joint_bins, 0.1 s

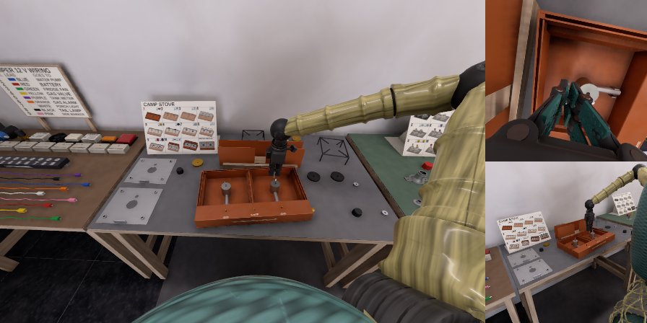R joints 128 56 34 118 -81 -61 -20, 636 -347 93, 0 0 -100, -94 35 0, 5. Torso joints 679. Base. Head -18 43. Camera 129 -27 693, 70 -23 -68, -31 -95 0

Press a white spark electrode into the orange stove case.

128 128 128 128 128 129 128 0 128 128 128 128 128 128
